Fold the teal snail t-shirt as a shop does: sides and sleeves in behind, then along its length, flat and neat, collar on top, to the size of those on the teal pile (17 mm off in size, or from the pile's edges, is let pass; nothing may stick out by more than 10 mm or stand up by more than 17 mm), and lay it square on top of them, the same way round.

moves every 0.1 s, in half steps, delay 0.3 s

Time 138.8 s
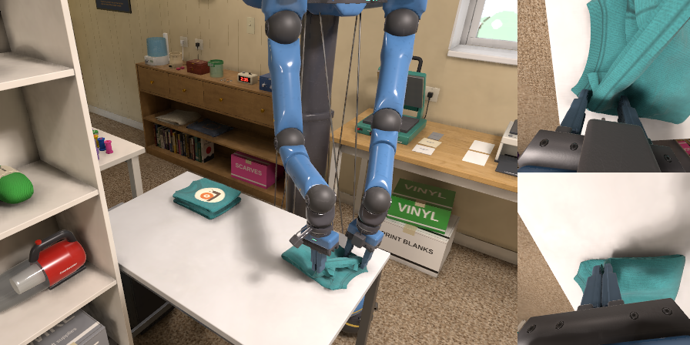C528 R545691465506600499426505567005e527628544 L578703487488599506426487566049e607614554

L499492496492510491500
hold
hold
L502500500498500500500
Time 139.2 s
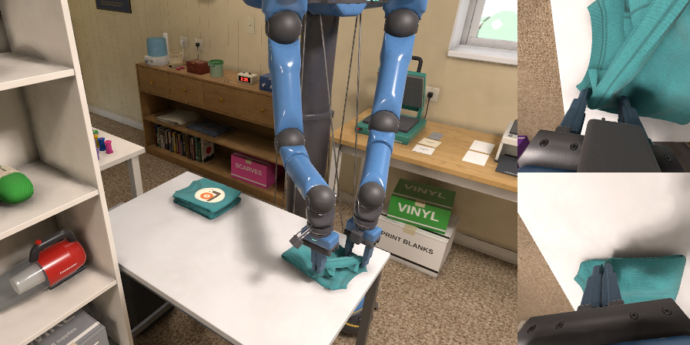C528 R545691465506600499426505567005e527628544 L578701487496600500429497570050e607618559

L502500500498500500490
hold
hold
hold
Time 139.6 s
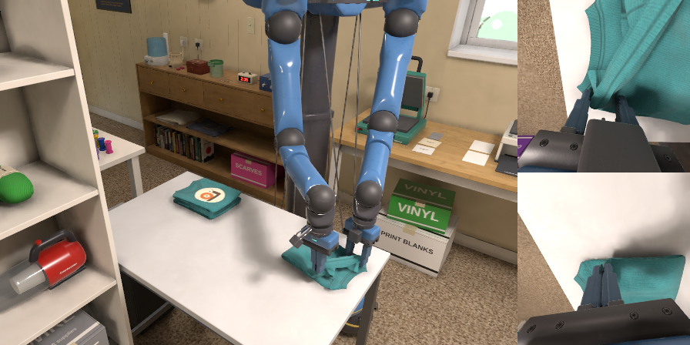C528 R545691465506600499426505567005e527628544 L578700486498600498430500572042e606618559

hold
hold
hold
hold
hold
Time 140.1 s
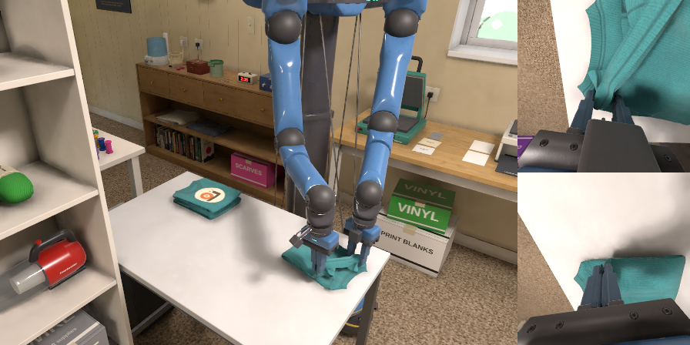C528 R545691465506600499426505567005e527628544 L578700486498600498430500572032e606618560

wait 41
L498500502500500500490
hold
L498500502500500500490
hold
L498500502500500500490
L498500502500500500490
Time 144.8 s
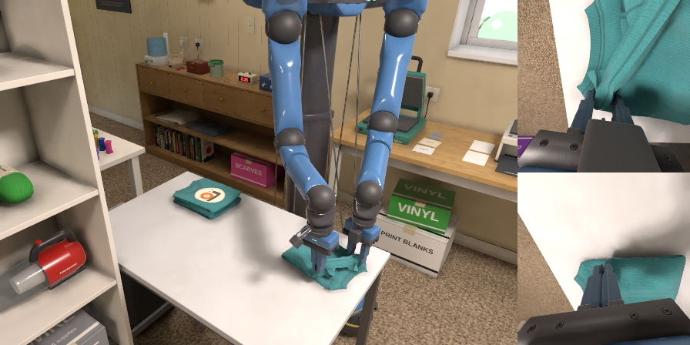C528 R545691465506600499426505567005e527628544 L578700487498600498430500572024e606618560

L498500502500500500494
L500500500500500500494
L500500500500500500494
hold
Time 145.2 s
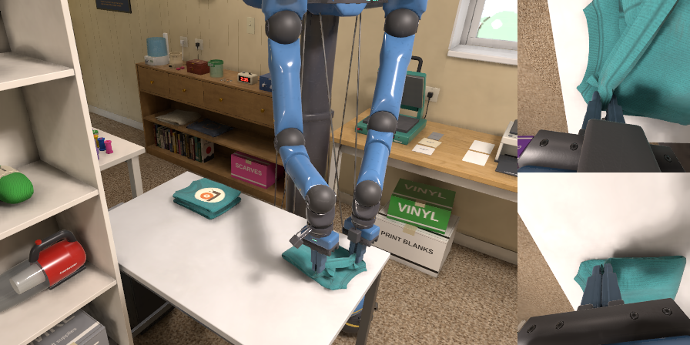C528 R545691465506600499426505567005e527628544 L578701487498600498430500572013e606618560

L498490502
L495476507498500498500
L490464512497500496500
L485458515495500495500
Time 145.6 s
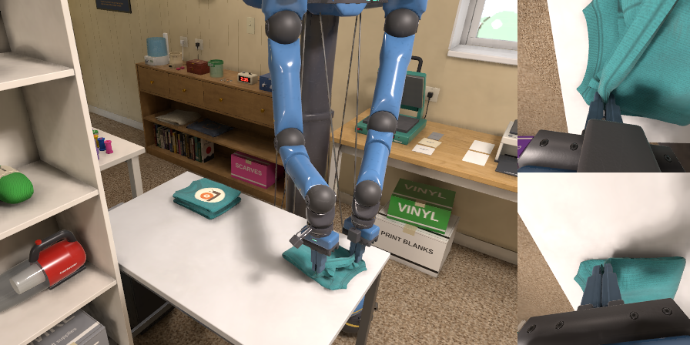C528 R545691465506600499426505567005e527628544 L578700487498600498430500572007e606618560

L486466513495500495500
L493486507
hold
hold
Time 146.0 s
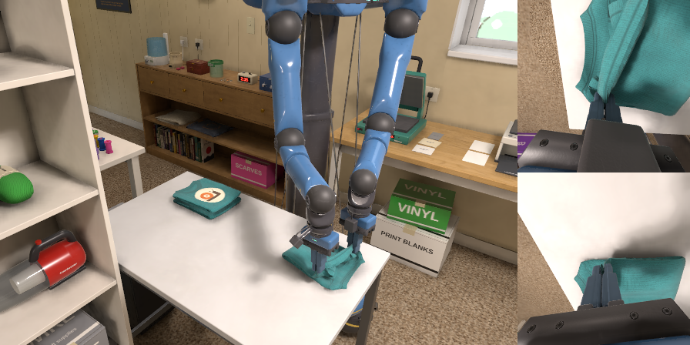C528 R545691465506600499426505567005e527628544 L575692489500600494430504572007e606621565

hold
L500498500
hold
hold
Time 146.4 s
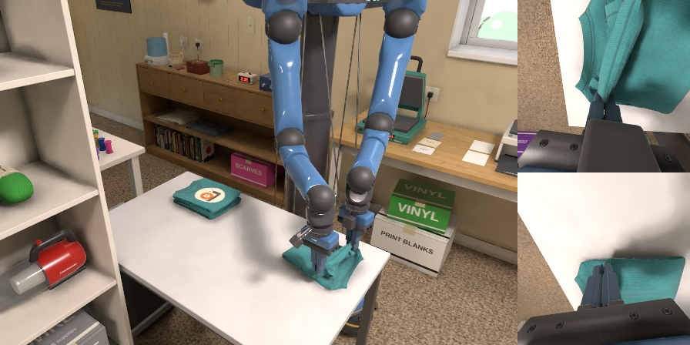C528 R545691465506600499426505567005e527628544 L575692490501600494430505572007e606622566

R504510497502504502500 L505512495502500502500
R509520494505506503500 L510524490505500503500
R511524492505506505500 L510528490505500505500
R511526492503506506500 L510528490503500506500
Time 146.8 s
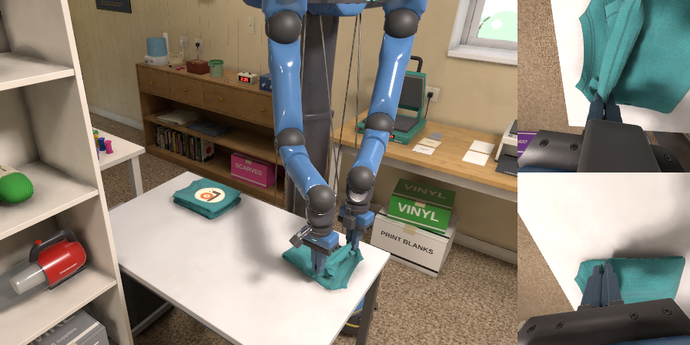C528 R545691465506600499426505567005e527628544 L575692490501600494431505572007e606622566

R509524494501506504500 L509524492
R507518497500504500500 L507518495
R504510499 L504512499
R502504500500502500500
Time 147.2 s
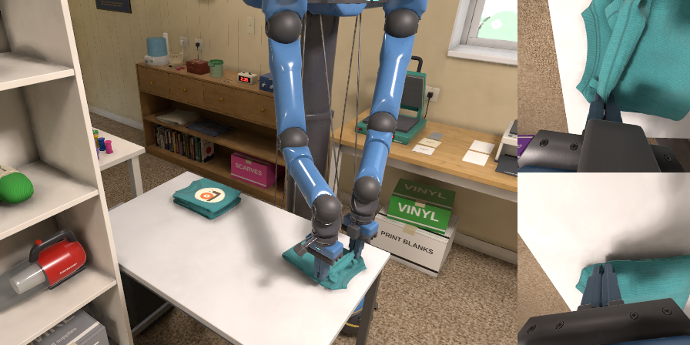C528 R548697463503600502429500570005e529625539 L577698487498600498430500572007e606620562

hold
hold
hold
hold
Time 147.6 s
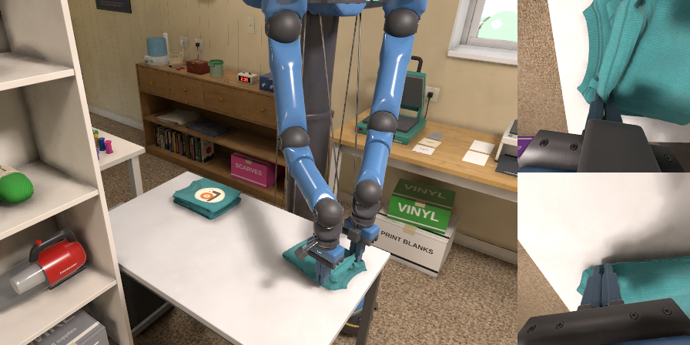C528 R548699463503600503430500572005e530624538 L578700487498600497430500572007e606619560

hold
R500500498
hold
hold
hold
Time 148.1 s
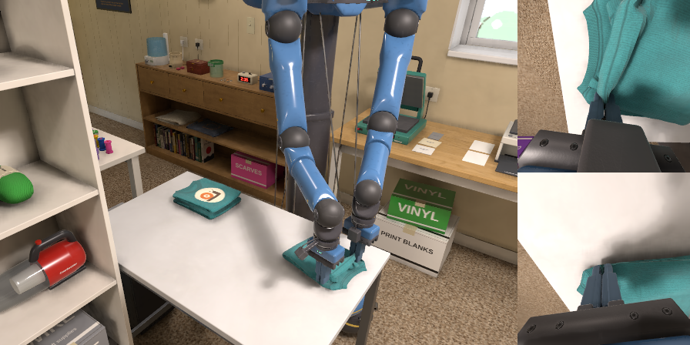C528 R548699463503600503430500572005e530624538 L578700487498600497430500572007e606619560

R502508502500504500500
R503514504500508500500
R502514502
R502512500498502498513
R504510497493500493500
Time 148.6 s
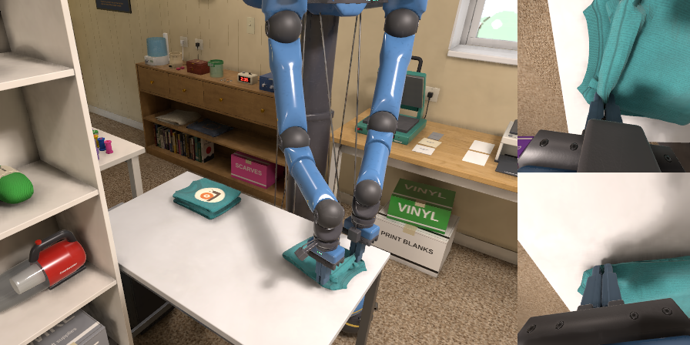C528 R549700463503600503431500573005e530624537 L578700487498600497430500572007e606619560

R505508495488500490525
R508506490491500494500
R510508490498500498533
R510506490505500505500
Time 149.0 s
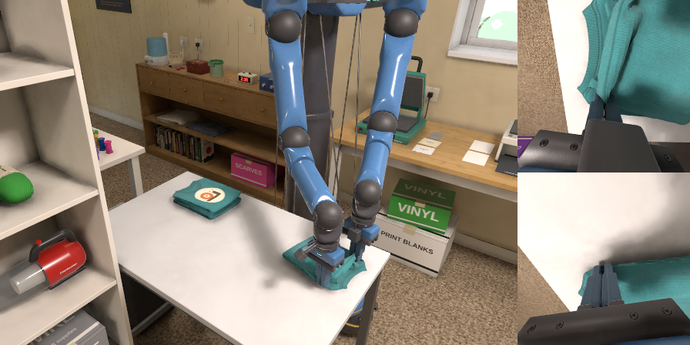C528 R549702462505600500433503574005e530625538 L578700487498600497430500572007e606619560

R507508493512500510512
R505510495515500514500
R504510497515500514500
R504508497510500510500
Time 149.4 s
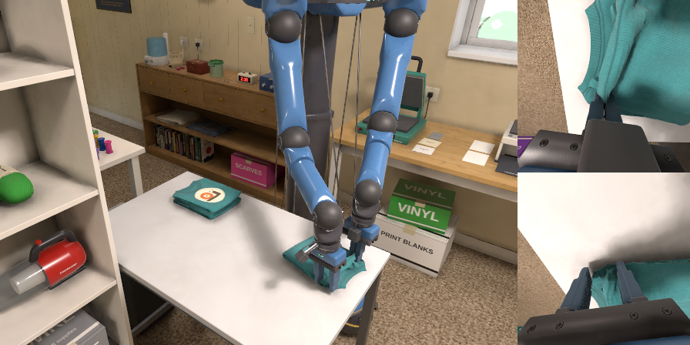C528 R551702460506600498433506574042e531624537 L578700487498600497430500572007e606619560

R502506498505500505500
hold
hold
hold
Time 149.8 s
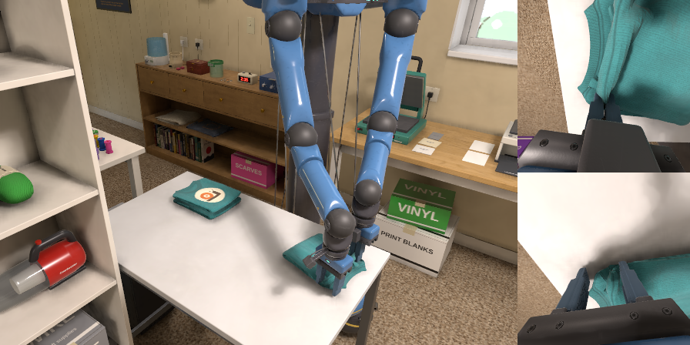C528 R552703459497600509433492574049e535617527 L578700487498600497430500572007e606619560

R496506503500500502491
R495506505503500504483
R493504507
R494504509500500500478
R493504507
